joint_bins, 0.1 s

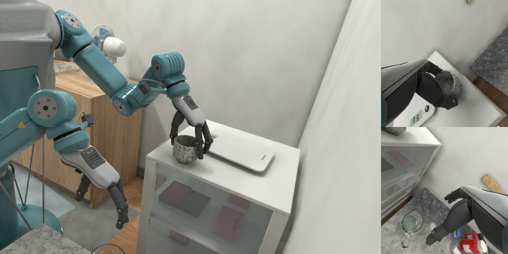R joints 46 3 -34 108 -2 -101 34, 563 -67 774, 0 0 -100, 100 0 0, 96, tips 15 -12 123, 21 106 124, 4 106 125. L joints 59 16 -22 100 21 -99 19, 631 181 843, 0 1 -100, -99 12 0, 70, tips 15 -8 124, 21 -98 127, 4 -89 125. Torso joints 163. Camera 863 -399 1167, -34 86 -39, 89 42 16

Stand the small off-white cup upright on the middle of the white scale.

128 128 128 128 128 128 128 255 128 128 128 128 128 128 128 128 128 132 127 129 128 129 124 128 146 128 128 128 128 129 128 128 129 128 128
